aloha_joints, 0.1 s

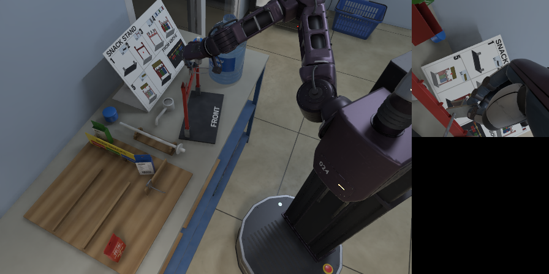R joints 59 130 -72 126 53 -56 52, 229 -571 280, -15 -35 -92, 78 -62 11, 0, tips 13 33 104, 20 43 105, 4 44 105, -8 35 47, -18 35 43. Torso joints 675. Base. Camera 569 133 962, -28 -50 -82, -87 49 0
[1.030, 2.272, -1.251, 2.198, 0.918, -0.982, 0.901, 0.00, 0.013, 0.033, 0.104, 0.020, 0.043, 0.105, 0.004, 0.044, 0.105, -0.008, 0.035, 0.047, -0.018, 0.035, 0.043, 0.675, 0.000, 0.000, 0.000]

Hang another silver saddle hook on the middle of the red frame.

[1.032, 2.266, -1.257, 2.191, 0.919, -0.981, 0.910, 0.00, 0.014, 0.047, 0.099, 0.018, 0.036, 0.103, 0.004, 0.038, 0.102, -0.008, 0.034, 0.048, -0.018, 0.035, 0.043, 0.675, 0.000, 0.000, 0.000]
